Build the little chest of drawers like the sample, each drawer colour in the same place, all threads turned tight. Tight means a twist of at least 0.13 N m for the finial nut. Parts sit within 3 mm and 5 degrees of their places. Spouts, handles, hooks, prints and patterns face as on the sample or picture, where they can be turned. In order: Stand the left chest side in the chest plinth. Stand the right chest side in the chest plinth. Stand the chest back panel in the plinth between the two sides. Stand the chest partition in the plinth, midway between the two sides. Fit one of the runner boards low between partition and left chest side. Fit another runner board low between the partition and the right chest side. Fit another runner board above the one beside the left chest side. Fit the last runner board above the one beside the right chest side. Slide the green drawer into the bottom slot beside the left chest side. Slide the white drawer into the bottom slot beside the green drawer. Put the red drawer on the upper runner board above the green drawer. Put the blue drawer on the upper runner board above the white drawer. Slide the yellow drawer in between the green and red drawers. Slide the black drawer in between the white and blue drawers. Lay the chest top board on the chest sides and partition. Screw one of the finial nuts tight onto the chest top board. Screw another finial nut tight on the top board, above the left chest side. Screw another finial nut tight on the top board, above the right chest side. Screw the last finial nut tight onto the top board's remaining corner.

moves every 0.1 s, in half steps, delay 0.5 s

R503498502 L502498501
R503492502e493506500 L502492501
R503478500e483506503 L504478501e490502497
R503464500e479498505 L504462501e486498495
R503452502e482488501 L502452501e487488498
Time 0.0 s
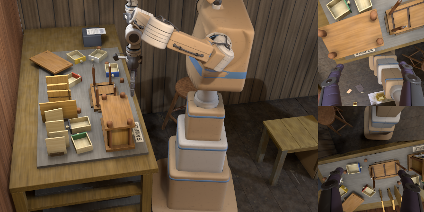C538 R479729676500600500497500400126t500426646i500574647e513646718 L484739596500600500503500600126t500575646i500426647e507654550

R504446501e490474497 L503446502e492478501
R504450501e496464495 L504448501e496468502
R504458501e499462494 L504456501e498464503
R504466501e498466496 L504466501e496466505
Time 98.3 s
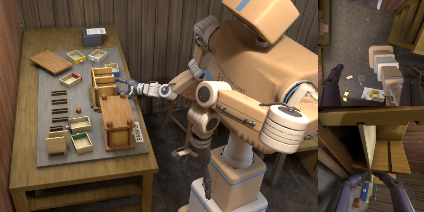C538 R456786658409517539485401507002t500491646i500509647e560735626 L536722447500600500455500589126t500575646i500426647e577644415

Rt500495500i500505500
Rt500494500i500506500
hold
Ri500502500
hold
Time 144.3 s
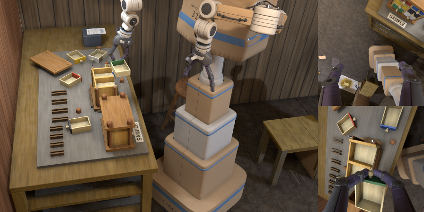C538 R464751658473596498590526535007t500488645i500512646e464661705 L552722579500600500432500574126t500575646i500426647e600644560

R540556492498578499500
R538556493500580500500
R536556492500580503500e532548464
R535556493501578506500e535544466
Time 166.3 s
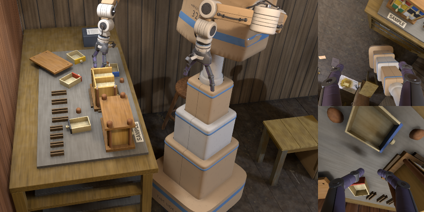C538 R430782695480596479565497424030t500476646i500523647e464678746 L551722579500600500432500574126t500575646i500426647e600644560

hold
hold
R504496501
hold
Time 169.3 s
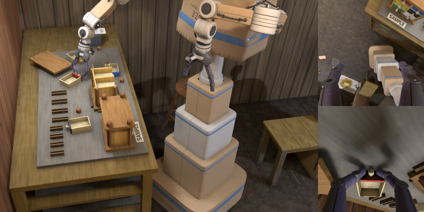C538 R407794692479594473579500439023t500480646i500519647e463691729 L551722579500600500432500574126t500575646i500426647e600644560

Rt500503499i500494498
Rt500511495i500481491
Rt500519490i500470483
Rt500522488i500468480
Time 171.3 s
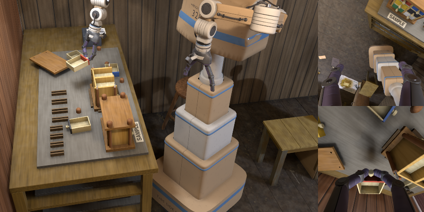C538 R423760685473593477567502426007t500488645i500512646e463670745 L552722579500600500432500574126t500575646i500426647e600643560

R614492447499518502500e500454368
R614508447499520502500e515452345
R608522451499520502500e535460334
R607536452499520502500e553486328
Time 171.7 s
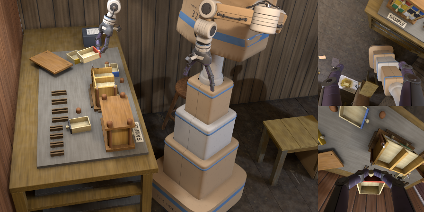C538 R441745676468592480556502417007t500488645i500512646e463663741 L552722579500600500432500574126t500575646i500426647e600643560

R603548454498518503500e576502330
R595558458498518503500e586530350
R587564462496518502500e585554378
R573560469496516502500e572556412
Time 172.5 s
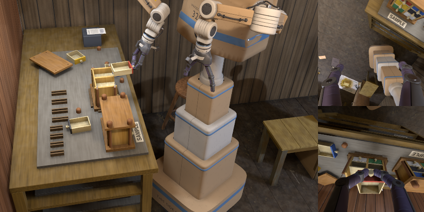C538 R485756655458590488531502405007t500488645i500512646e478654679 L552722579500600500432500574126t500575646i500426647e600643560

R472518497500502500500
R481510499
hold
hold
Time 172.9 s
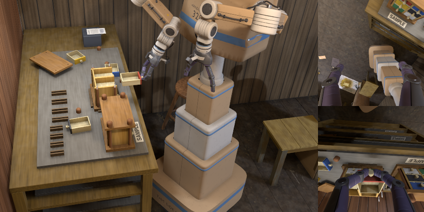C538 R494767649456589490523501403007t500488645i500512646e491665665 L552722579500600500432500574126t500575646i500426647e600643560

hold
hold
hold
R500498503
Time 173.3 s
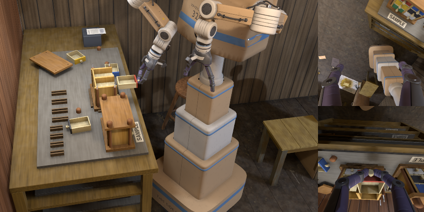C538 R489770648456589491522501402007t500488645i500512646e489668666 L552722579500600500432500574126t500575646i500426647e600643560

R499500504
hold
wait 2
R496498505497498500500
R492500507494498498500
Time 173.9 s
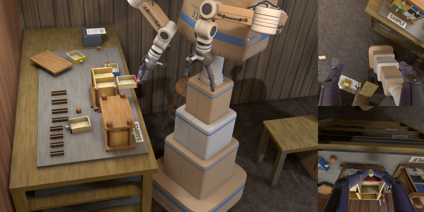C538 R489770648456589491522500402007t500488645i500512646e489668666 L552722579500600500432500574126t500575646i500426647e600643560

R495500506497498498500
hold
hold
hold
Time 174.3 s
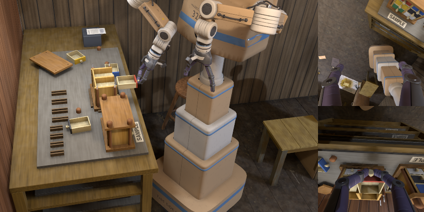C538 R489771648456589491522500402007t500488645i500512646e488668667 L552722579500600500432500574126t500575646i500426647e600643560

R497498500
R491498498
R487498498
R481496499
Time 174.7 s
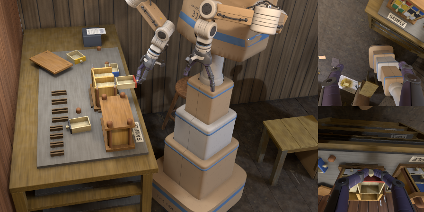C538 R488771649457589488523498403007t500488645i500512646e486668668 L552722579500600500432500574126t500575646i500426647e600643560

R471496496
R459498492e466508532
R453498493e464510536
R452496492e467510535
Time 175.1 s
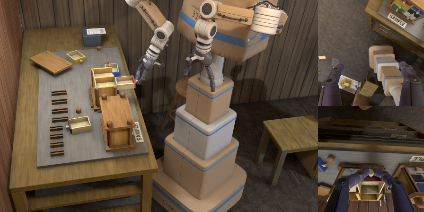C538 R486771648457589488523498403007t500488645i500512646e486668669 L552722579500600500432500574126t500575646i500426647e600643560

R453496490e468514536
R454498491e468520536
R460498493e475518531
R468498496e483512523
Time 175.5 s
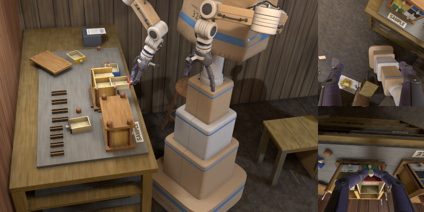C538 R479771646457589488523498403007t500488645i500512646e481668673 L552722579500600500432500574126t500575646i500426647e600643560

R477496498
R487496498
R494496498
hold
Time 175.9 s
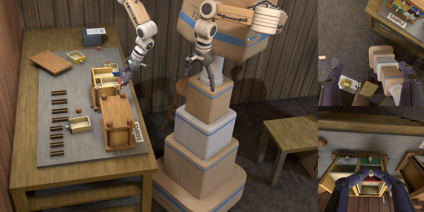C538 R468771644457589488523499403007t500488645i500512646e474671681 L552722579500600500432500574126t500575646i500426647e600643560

hold
hold
hold
Rt500516492i500475487
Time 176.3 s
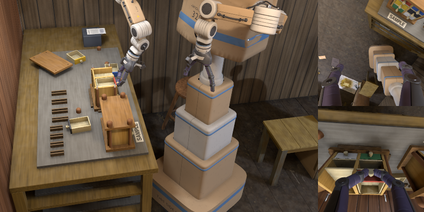C538 R464771643457589488523498403007t500488645i500512646e472672684 L552722579500600500432500574126t500575646i500426647e600643560

Rt500506498i500491497
Rt500499500i500501500
Rt500497500i500503500
Rt500495500i500504500
Rt500490500i500510500
hold
Ri500506500
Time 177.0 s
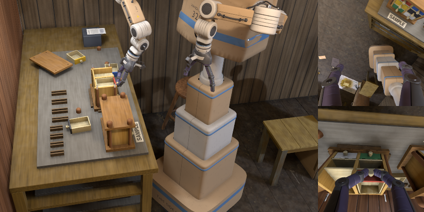C538 R464771643457589488523498403008t500488645i500512646e472672684 L552722579500600500432500574126t500575646i500426647e600643560

hold
hold
R505496504
R518492506
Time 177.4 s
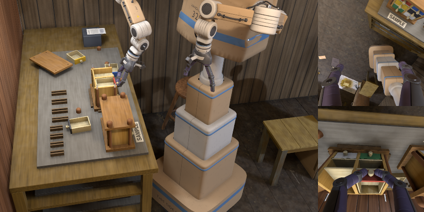C538 R464771643457589488523498403018t500482646i500517646e472672684 L552722579500600500432500574126t500575646i500426647e600643560

R533488509
R539484511498506499500
R539484514496512495500
R532492524492518491500
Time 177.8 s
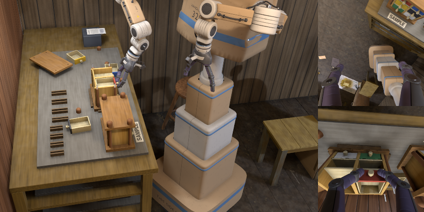C538 R464771643457589488523498403030t500476646i500523646e472672684 L552722579500600500432500574126t500575646i500426647e600643560

R523502537487526488500
R517512557483538483500
R517518575481548479500e465516564
R511520583481552476500e461514583
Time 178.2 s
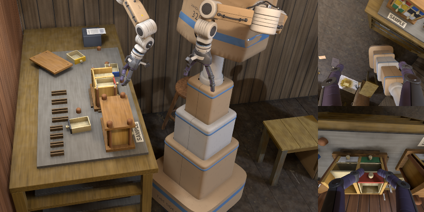C538 R470769645457590488520497402030t500476646i500523646e473671683 L552722579500600500432500574126t500575646i500426647e600643560

R503522584482554474500
R490524582483558473500
R476524577485560474500
R462524572487562473500
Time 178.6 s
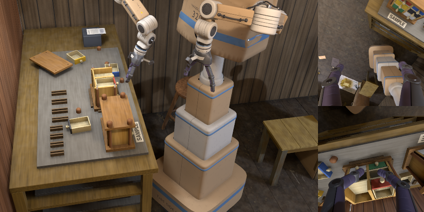C538 R475770654464593488496485401030t500476646i500523646e470673688 L552722579500600500432500574126t500575646i500426647e600643560

R451522566489560472500
R445522561490560473500e508500598
R440522558493558475500
R439520552495556476500
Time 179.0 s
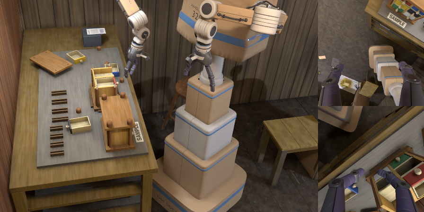C538 R475776672477597487452477415030t500476646i500523646e462677710 L552722579500600500432500574126t500575646i500426647e600643560

R444518546497552478500
R458512534499538484500
R472506521500524490500
R487500511501512496500
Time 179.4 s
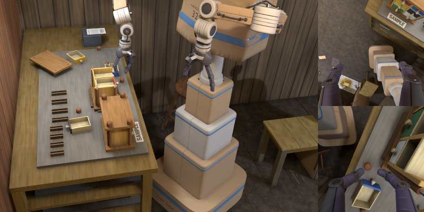C538 R464782686491599487416486448030t500476646i500523646e461679735 L551722580500600500432500574126t500575646i500426647e600643560

R498498503501504498500
hold
hold
hold
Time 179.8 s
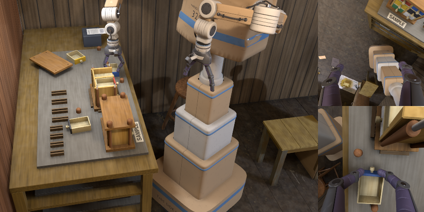C538 R453786695501599486402498479030t500476646i500523646e463680744 L551722579500600500432500574126t500575646i500426647e600643560

hold
R504496498
R505496496
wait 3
R506506499
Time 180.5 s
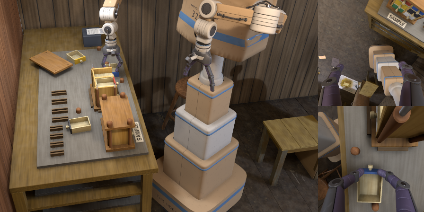C538 R452786695503599487402500482030t500476646i500523646e463680744 L551722579500600500432500574126t500575646i500426647e600643560

R507516498
R505520496
R504520498
R502520497499500502500
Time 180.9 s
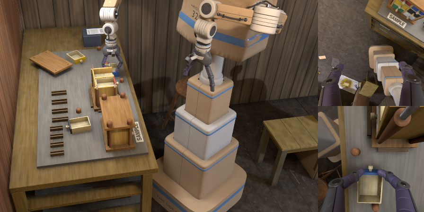C538 R452786695503599487402500482030t500476646i500523646e463680744 L551722579500600500432500574126t500575646i500426647e600643560

R504516498
R503508500
hold
hold
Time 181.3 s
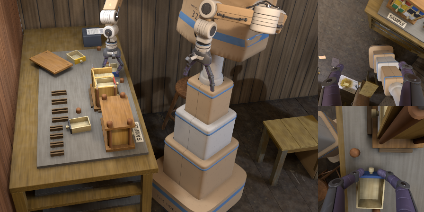C538 R452790694503599487402500482030t500476646i500523646e463682742 L551722579500600500432500574126t500575646i500426647e600643560

hold
Rt500504500i500495500
hold
hold
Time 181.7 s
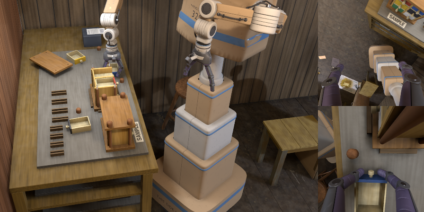C538 R453794694502599486402500482030t500476646i500523646e463685741 L551722579500600500432500574126t500575646i500426647e600643560

Rt500504500i500495500
Rt500504500i500495500
hold
Rt500504500i500495500
Rt500504500i500495500
Ri500495500
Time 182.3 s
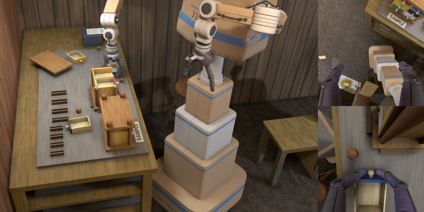C538 R453794694502599486402500482022t500480646i500519646e463685741 L551722579500600500432500574126t500575646i500426647e600643560

Rt500503499i500494498
Rt500511495i500482491
Rt500520490i500471483
R503486500t500522488i500468480
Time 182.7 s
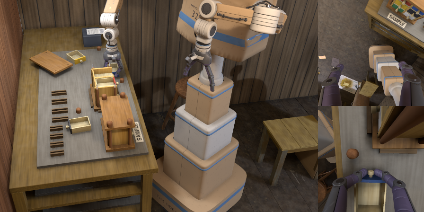C538 R453794694502599486402500482013t500484646i500514647e463685741 L551722579500600500432500574126t500575646i500426647e600643560

R503468500500498500500t500522489
R504460501502494501500
R508462499502486501500
R522466501502474504500
R544468505502462504500
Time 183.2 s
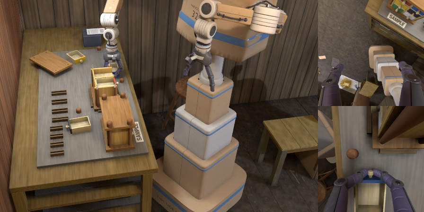C538 R453794694502599486402500482008t500486645i500511646e463685741 L551722579500600500432500574126t500575646i500426647e600643560

R565468506504450505500
R581466505505440506500
R586466501505434506500
R586464491505430506500
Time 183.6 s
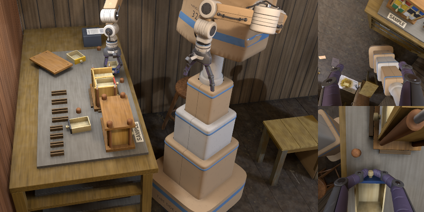C538 R453787694502599487403499477007t500487645i500511646e463681743 L551722579500600500432500574126t500575646i500426647e600643560

R576464474504430505500
R568464455505430504500
R555464439506430502500e485480392
R543464425506430502500
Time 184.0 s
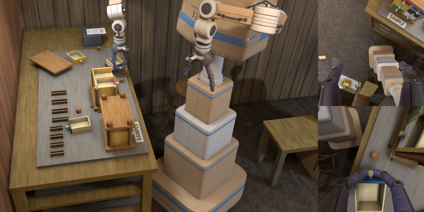C538 R465780695502599490417496444007t500487645i500511646e464678746 L551722579500600500432500574126t500575646i500426647e600643560

R533468422506436502500
R523476432504446501500
R511484448502456501500
R499496472502468501500
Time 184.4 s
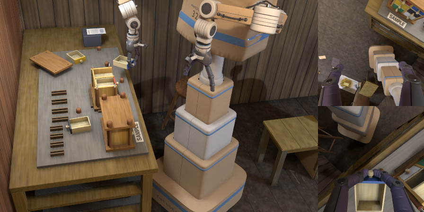C538 R482773690502600494457495410007t500487645i500511646e461676736 L552722579500600500432500574126t500575646i500426647e600643560

R485508487500480500500
R473518493500490500500
R475516497
R490506500
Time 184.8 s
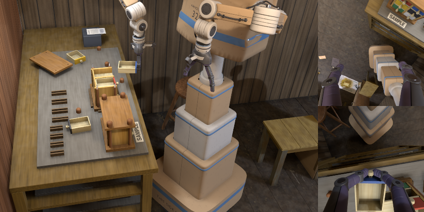C538 R489767674502600499505499400007t500487645i500511646e461672713 L552722579500600500432500574126t500575646i500426647e600643560

hold
hold
hold
hold
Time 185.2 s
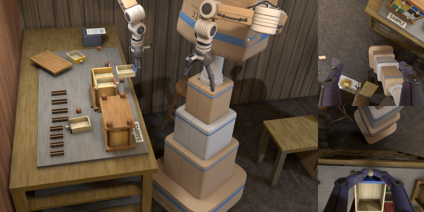C538 R486769669502600500522500402007t500487645i500511646e462672709 L552722579500600500432500574126t500575646i500426647e600643560

R497500498497500500500
R491502498494500501500
R488500499
R488498499
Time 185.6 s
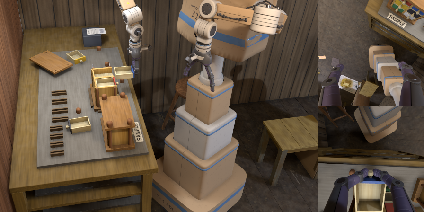C538 R484770669502600500522500402007t500487645i500511646e462673710 L552722579500600500432500574126t500575646i500426647e600643560

R478498493
R466496492e500492497
R456496490
R451496489
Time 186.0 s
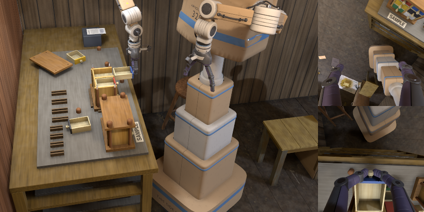C538 R482771669502600498522498402007t500487645i500511646e461673711 L552722579500600500432500574126t500575646i500426647e600643560

R448498489
R448496489
R456496490
R463498490
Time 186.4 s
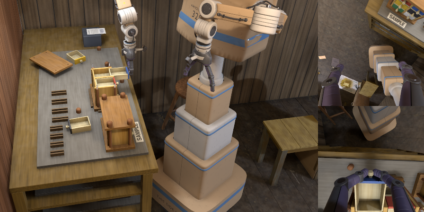C538 R476771667502600498522498402007t500487645i500511646e461673712 L552722579500600500432500574126t500575646i500426647e600643560

R475498494
R484496498
R493496500
hold
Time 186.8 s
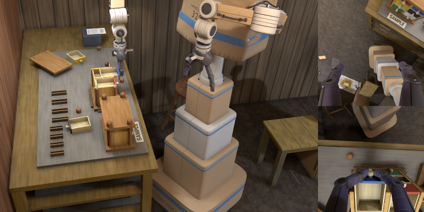C538 R464771665502600498522498402007t500487645i500511646e461672712 L551722579500600500432500574126t500575646i500426647e600643560

hold
hold
hold
hold
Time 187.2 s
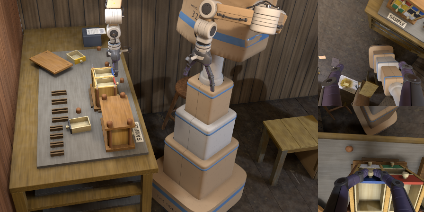C538 R459771663502600498522498402007t500487645i500511646e461672711 L552722579500600500432500574126t500575646i500426647e600643560

R503498502
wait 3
Rt500511495i500483492
Rt500500499i500499500
Rt500498500i500502500
Rt500496500i500504500
R503496502t500491501i500510500
Rt500490501i500511500
Rt500495501i500508501
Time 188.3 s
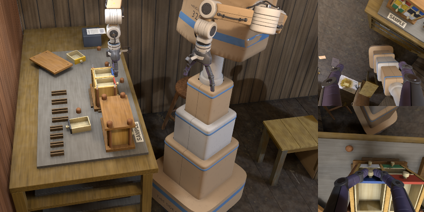C538 R459771663502600498522498402007t500487645i500511646e461672711 L552722579500600500432500574126t500575646i500426647e600643560

Ri500504500
R510492503
R528486506
R537482510
